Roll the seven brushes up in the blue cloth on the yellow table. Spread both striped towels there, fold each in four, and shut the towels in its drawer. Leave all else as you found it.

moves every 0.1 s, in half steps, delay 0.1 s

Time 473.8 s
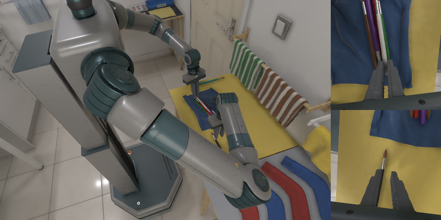C550 R550709372500600501595500531022e542633287 L530712446509598483412500452008e472630523

R502510459 L498514499
L498514499
R500504487500500500505 L498512499500500500507
L498508499
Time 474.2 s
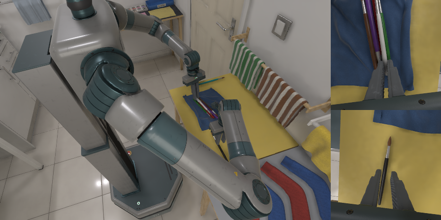C550 R551711365500600501596500529022e539631281 L530715446510598482412500452008e471631522

Le505496497
hold
hold
hold
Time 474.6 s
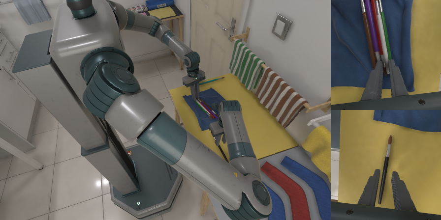C550 R551711364500600501596500529027e539631280 L530716446510598482412500452015e471631522

R498498499500500500503
hold
R498498499500502500495
hold
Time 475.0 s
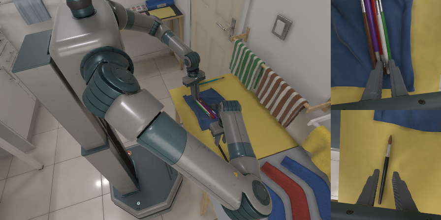C550 R551711364500600501596500529030e539631280 L530716446510598482412500452015e471631522

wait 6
L498498501
R498498501
hold
hold
hold
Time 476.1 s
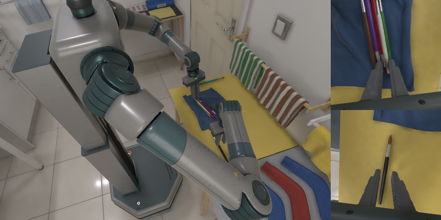C550 R551711364500600501596500528025e539631280 L530716446510598482412500452015e471630522

R500506500 L499494502
R499514498500498500503 L499488502
R499522496 L500482506
R498528491498498499496 L500478508
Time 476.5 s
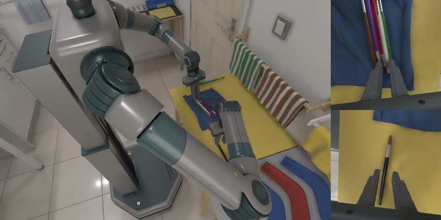C550 R551712364500600501596500529028e539631281 L530715446510598482412500452015e471630522

R498532491 L502478513
R498534491 L504476516
R498530493 L507478519500496500500
R500524494501500498496 L508478521499490502500
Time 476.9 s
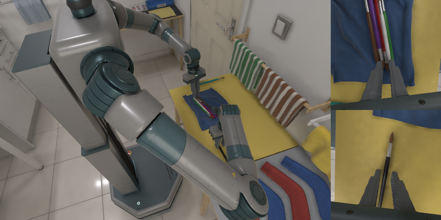C550 R551717363500600500596500529024e538633281 L530712448510598482412500452015e471628524

R499516496 L509480526501480502500
R499508498501500498496 L512480529501470504500
L513482533503464505500
R498500499500500500496 L514484536503460505500
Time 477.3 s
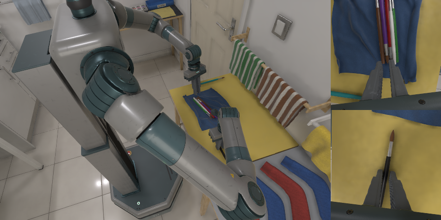C550 R551720362500600500596500529016e537634280 L532709452510598484418499443015e470626525

L514486538503460505500
R498498499500500500497 L516488538502458507504
L516490538504456507500
R498498499500500500497 L518490539504456507500
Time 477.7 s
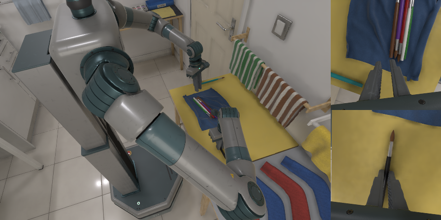C550 R551720362500600500596500529010e537634280 L535707458510599487432497426019e469626526

L517492541504456507500
L519492541503456505500
L518494543503454505500
L518496543503454505500
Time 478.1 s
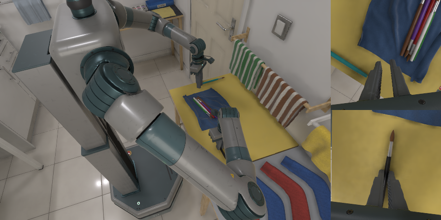C550 R551720362500600500596500529010e537634280 L538706464509599491452496412019e469626526

L517496541504454507500e511496499
L518498539504456507505
L518498537504458507500
L518500539503458505500
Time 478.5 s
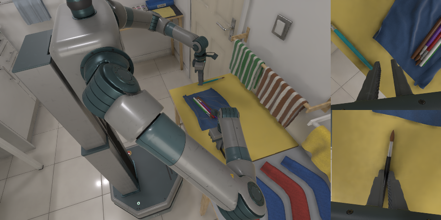C550 R551720362500600500596500529010e537634280 L541706471507600495475496403024e470625526

L516500536503460505500
L516502536503460505500
L515502534503464505500
L515504532503466505500
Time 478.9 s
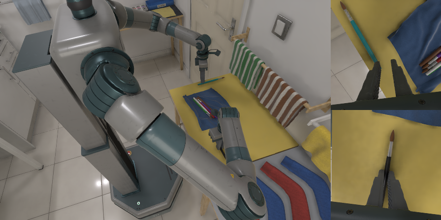C550 R551720362500600500596500529009e537634280 L543706477505600497497497400024e471625526

L514504529503468505500
L513506527503470505500
L511506524503472505500
L511506520501474502500
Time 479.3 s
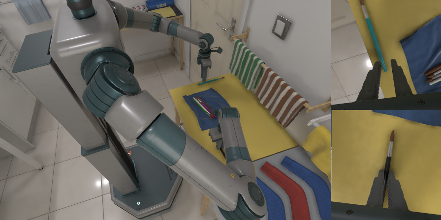C550 R551720362500600500596500529009e537634280 L546707481502600499514498401024e472626525

L509508517501476502500
L509508513501480502500
L505506510502486501500
hold
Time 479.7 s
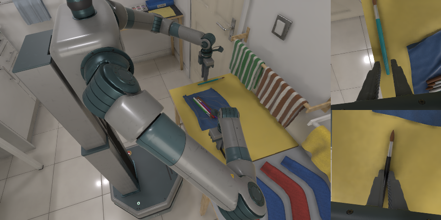C550 R551720362500600500596500529009e537634280 L548709484500600499527499404024e473627524

hold
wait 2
R497488503 L502502501
R497476510500498500500 L506508502
R496464520 L510514501
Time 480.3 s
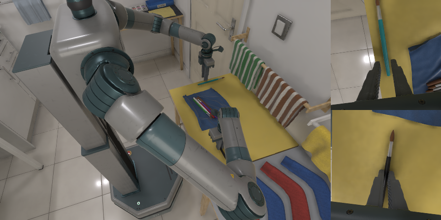C550 R551720362500600500596500529009e537634280 L548709485500600500529500404024e473627523

R496460528500496500500 L514518502
R496460541498494499500 L518520503
R495464551500494500500 L519522506500500500503
R492468560500492500500 L519524506
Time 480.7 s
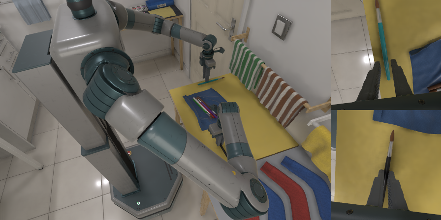C550 R551714366500600500595500531009e539633283 L550712485500600500529500404024e475628522

R492470569500492500500 L519526506502500501496
R492474575500492500500 L518526503
R492478581500492500500e530506582 L515526505
R491482585500492500500e528506588 L510522503500500500500
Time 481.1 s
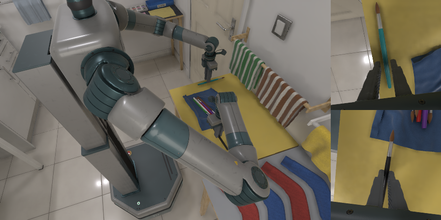C550 R550710376500600500594500535009e543635292 L553716486500600500529500404023e477630519

R492486589500492500500 L506518502500500500496
R489490593500492500500 L502512499
R490492595500492500500 L500506500500500500496
R490496595500492500500
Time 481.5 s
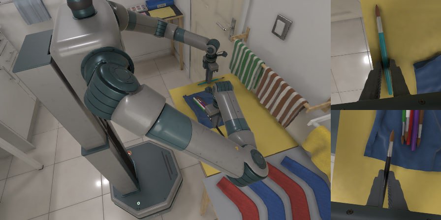C550 R549708390500600500592500539009e547636305 L555720486499600500529500404019e478631517

R491498593500492500500 L498498499500500500496
R491500591501492498500
R492502589501490498500 L498498499501500498497
R491504585
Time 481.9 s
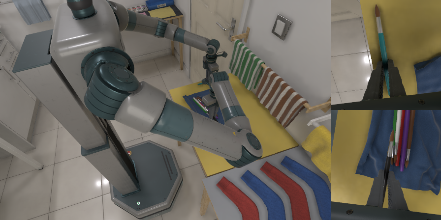C550 R547708406500600499590500544009e548638324 L555720486499600500529500404011e478631517

R492506581502492501500
R492508575502492501500 L499498498500500500500
R494510569
R494512563501494498500
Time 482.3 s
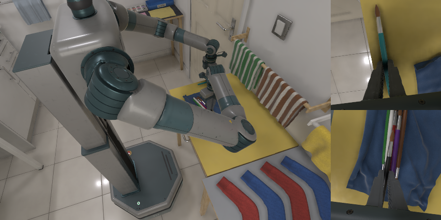C550 R546709418500600499588501547009e548638333 L555720487500600500529500404011e478631517

R493512557501494498500
R494514548
R494514540500496500500
R496514526
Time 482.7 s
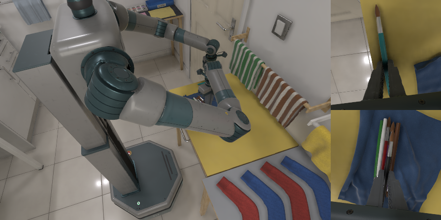C550 R545711427500600499587500550009e546639343 L555720487500600500529500404011e478631517

R498514512
R499516504
R498518499502500499500
R499516498
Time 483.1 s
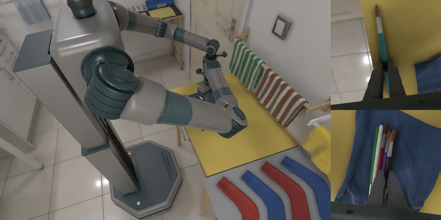C550 R545713431500600499586501551009e545639346 L555720487500600500529500404011e478631517

R499514498500500500507
R499510498500500500500
hold
hold
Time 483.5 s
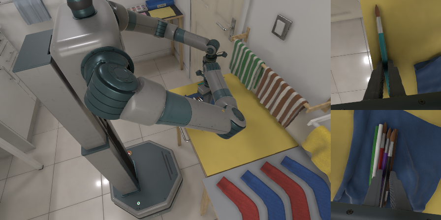C550 R545716431500600499586501551016e544640347 L555720486500600500528500404011e478631517

hold
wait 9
R499496496 L499496498
hold
hold
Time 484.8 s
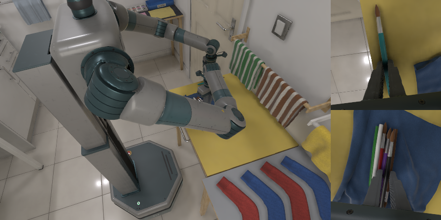C550 R545717431500600499586500551016e544641346 L555720486500600500529500404011e478631517

hold
hold
R500486494 L499490498
R499474489500502500500 L497484495
R498462480500504500500 L496476493
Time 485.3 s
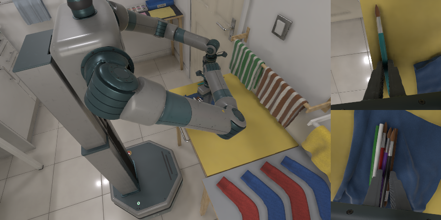C550 R545716430500600499586500551016e544641346 L555720486500600500529500404011e478631517

R495456469500506500500 L495472488
R492454456500508500500 L494470484e507486504
R492456443500508500504 L492470477500502500500
R491460433500508500500 L490470472500510500500
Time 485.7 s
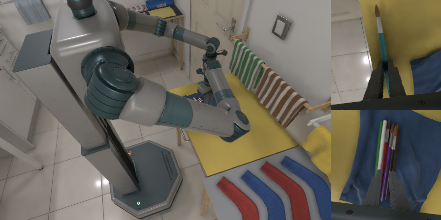C550 R544709426500600500588500548016e546639342 L554716485500600500529500404011e478630518

R490464424500510500505 L489472467500520500500
R486470416500510500500 L486474462500530500500
R485474412500510500505 L485476460499536502500
R483480409499510502500 L484478456499538502500
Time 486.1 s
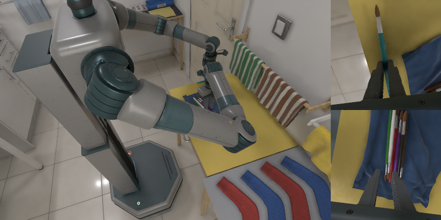C550 R543704414500600500590500543031e548638331 L553712480500600500518500402011e479628519

R485484410499510502504 L483480453500540500500
R486488414499510502500e499490420 L482482449500542500500
R485494418500510500503 L482484449500542500500
R485498425498508499500 L481486446500544500500
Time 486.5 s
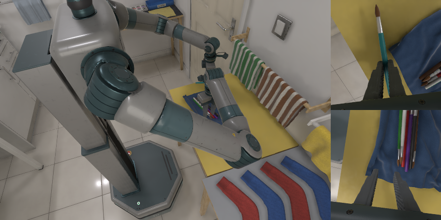C550 R541701401500600500592500538038e548638318 L551709473500600500497500400011e480627519

R487502431498508499500 L481486446500544500500
R488504442 L479488446500546500500
R490506451499506502500 L479490446499546502500
R493506469 L479492444499546502500
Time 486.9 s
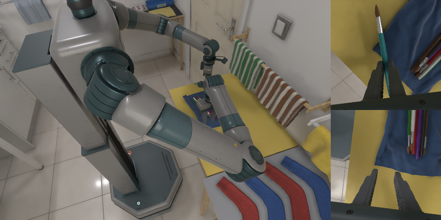C550 R539702390500600500594500535038e546637307 L548707465500600500473500404011e482627517

R497504482500502500505 L481492444499546502500
L481494444500544500500
L481494444500544500500e524494482
R499498498 L481496446500542500500
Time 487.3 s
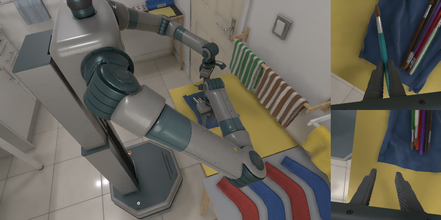C550 R539703388500600500594500534043e545637303 L545706456500600500450500413011e485627515

L481496446500542500500
L482498449500540500500
R498498499500500500503 L483498451500540500500
R498498499 L485498454498538499500
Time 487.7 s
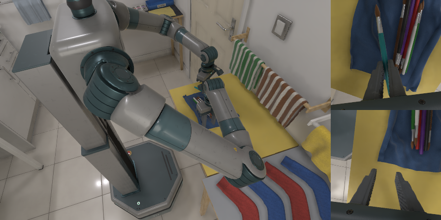C550 R539703387500600500594500534043e545637303 L543706448500600501432500427011e488626512

R498498499500500500496 L486498456498536499500
L487500459500534500500
L489502461500530500500
L490502464500526500500
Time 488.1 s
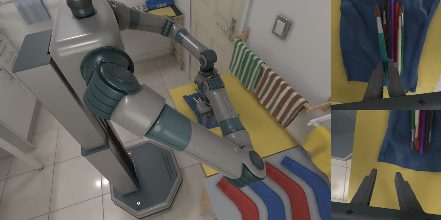C550 R539703387500600500594500534041e545637303 L541706441500600500419500441011e491627510

L491502466500518500500
L492502470500512500500
R498498499500500500503 L493502475
L495502482
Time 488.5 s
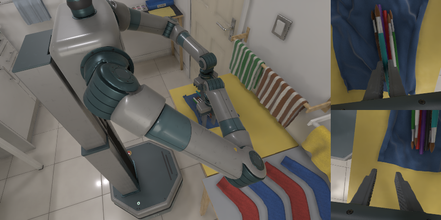C550 R539703387500600500594500534041e545637303 L540707436500600500413500450011e494627507

R498498499500500500496
hold
hold
hold
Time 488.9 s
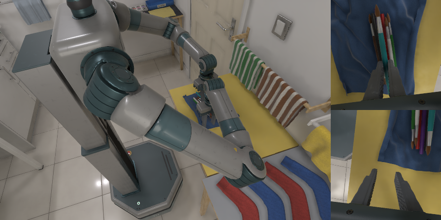C550 R539703387500600500594500534040e545637303 L540707434500600500413500450011e494628505

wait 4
R498500501 L498498501
hold
hold
L498502501
L498506501
L498512501
L498514501
L498518499
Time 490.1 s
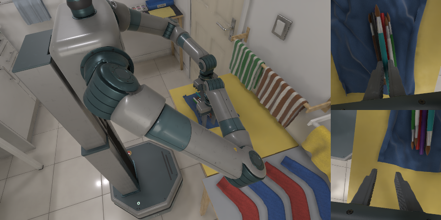C550 R539703387500600500594500534040e545637303 L540708435500600500413500450011e494628505

L498518499
L498520499
L498518499
L498516499
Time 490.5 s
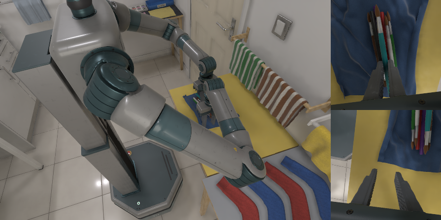C550 R539703387500600500594500534040e545637303 L539711435500600500413500451011e493630505

L498512499500500500507
L498508501
hold
hold
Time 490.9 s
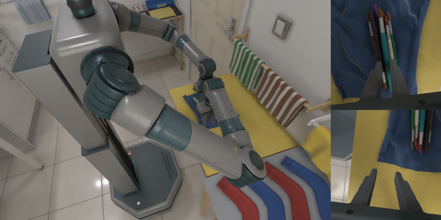C550 R539703387500600500594500534040e545637303 L539714435500600500413500450018e493631504

hold
L498498499
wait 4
R498500501 L496488501
R496502501500500500503 L493478504500502500500
R493504502 L488468511500504500500
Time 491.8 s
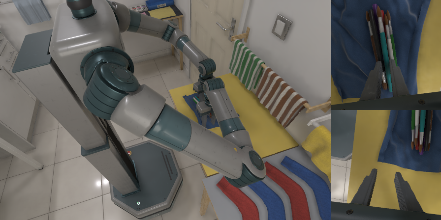C550 R539703387500600500594500534040e545637303 L539713435500600500413500451018e493631504

R493506502500500500496 L480466519500506500500
R493508502 L471466527500506500500
R493510504500502500497 L463468533500508500503
R491510503 L455472539500508500500
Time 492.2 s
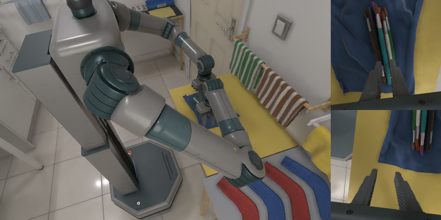C550 R538704388500600500594500534040e545637304 L537709437500600500412500453018e492629508

R491510503 L449478543500508500504
R491512503 L446484546500510500500e462478551
R491512503501500498497 L444490548500510500503
R491512503 L444494548500510500500
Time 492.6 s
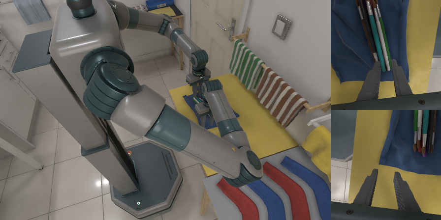C550 R537706388500600500594500533036e544639304 L530705443500600500410500457024e486626515

R491512503 L442498547499508502503
R491512503 L445504544499508502500
R489512501 L449508543499508502500
R491510502 L455512539500508500500
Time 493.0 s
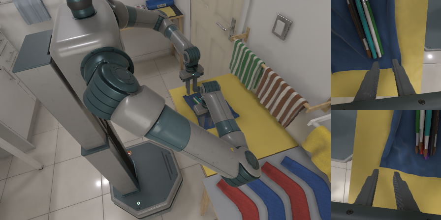C550 R536708389500600500594500533033e543640305 L521705451500600500408500461030e478623522

R492508500500502500497 L459514533500508500504
R494506500 L464516529
R496506501 L472516525500504500500
L481512515
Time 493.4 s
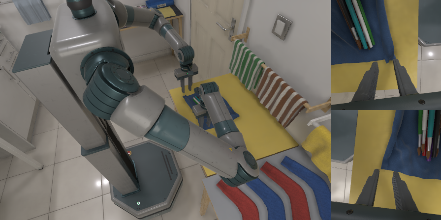C550 R535710389500600500595500532030e542641305 L515707456500600500406500465034e471622527

L489506507500502500500
hold
hold
hold
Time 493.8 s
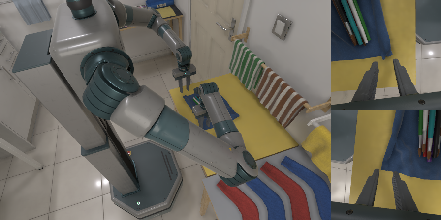C550 R535710389500600500595500532030e542642305 L513709459500600500406500466034e469622529

hold
R498504499 L501506498500502500503
R499512498502502501503 L502514499500502500496
R499522498 L502524499500504500496
R499526498502504501496 L504530499500504500496
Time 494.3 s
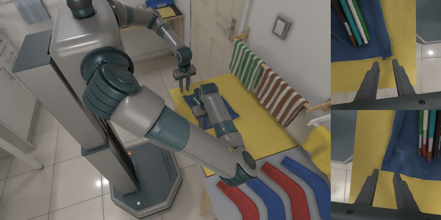C550 R535711390500600500595500532033e542642305 L513710459500600500406500467030e469623528

R498530499 L504536499500506500496
R496530499500504500500 L502536499501506498496
R498528499 L502534499501506498496
R498524499 L501528498
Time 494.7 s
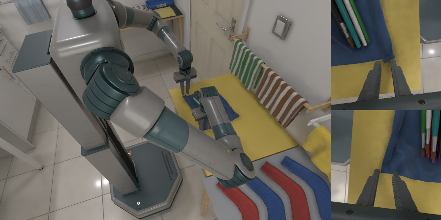C550 R535716389500600500595500530030e540644305 L514716459500600500405500470022e469625527

R498516499500502500500 L501518498500504500497
hold
R498502499500502500503
hold
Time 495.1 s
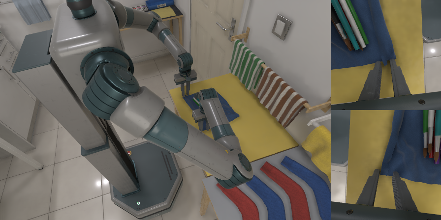C550 R535719389500600500596500529031e539645305 L514719459500600500404500472020e469626526

R498498499500500500496
hold
hold
hold
L499498498500500500490
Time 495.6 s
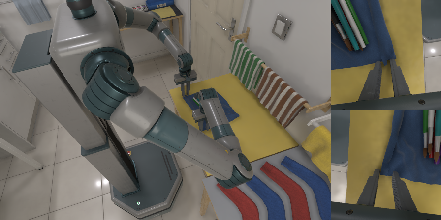C550 R535719389500600500596500529029e539645305 L514719459500600500404500472020e469626526

hold
hold
hold
L498498499500500500490
hold
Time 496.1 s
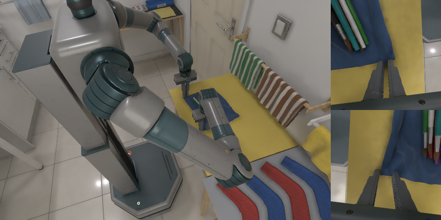C550 R535719390500600500596500529029e539645305 L514719458500600500404500472010e469626526

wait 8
R499500498
R499502498
R499504498
R498506499
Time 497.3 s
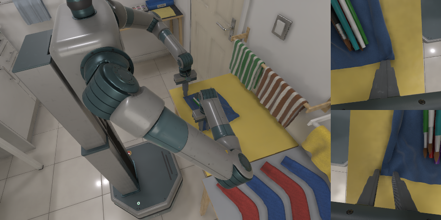C550 R535719389500600500596500529029e539645305 L514719458500600500404500472000e469626526

R498506499
R498506499
R498506499500500500494
R500506500
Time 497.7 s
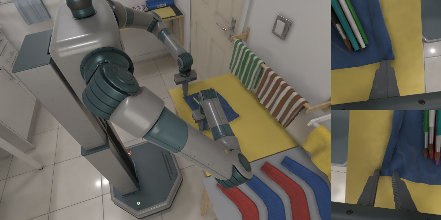C550 R535720389500600500596500529026e539645305 L514719458500600500404500472000e469626526

R501504498
hold
R501504498500500500495
hold
R499502498
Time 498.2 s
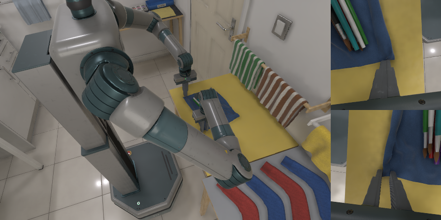C550 R535720390500600500596500529017e539645305 L514719458500600500404500472000e469626526

hold
R499502498500500500496
R500504500
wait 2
R501504498500500500496
